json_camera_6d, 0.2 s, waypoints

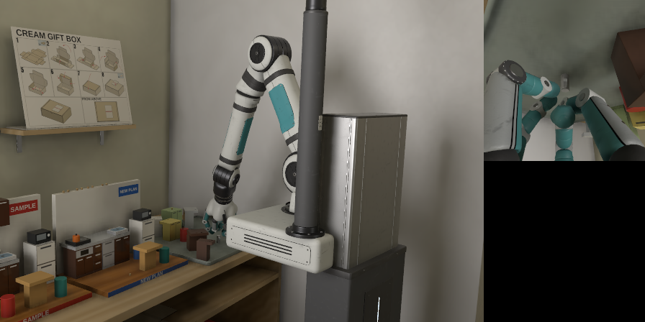R -78 245 1735, -11 80 59, -70 -48 52, 28, tips 0 -23 133, -13 4 121, 13 18 147, 12 -17 93, -18 -6 147. Base. Camera 534, 3 -99 -14
{"arm": {"position": [-0.078, 0.245, 1.735], "rotation": [-0.702, 0.354, -0.618, -0.703, -0.484, 0.521], "gripper": 0.028, "thumb": [0.000, -0.023, 0.133], "index": [-0.013, 0.004, 0.121], "middle": [0.013, 0.018, 0.147], "ring": [0.012, -0.017, 0.093], "little": [-0.018, -0.006, 0.147]}, "base": [0.000, 0.000, 0.000]}

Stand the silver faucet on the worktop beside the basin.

{"arm": {"position": [-0.079, 0.256, 1.737], "rotation": [-0.706, 0.353, -0.613, -0.699, -0.485, 0.526], "gripper": 0.028, "thumb": [0.000, -0.023, 0.133], "index": [-0.015, 0.005, 0.119], "middle": [0.014, 0.019, 0.148], "ring": [0.012, -0.017, 0.093], "little": [-0.018, -0.005, 0.147]}, "base": [0.000, 0.000, 0.000]}
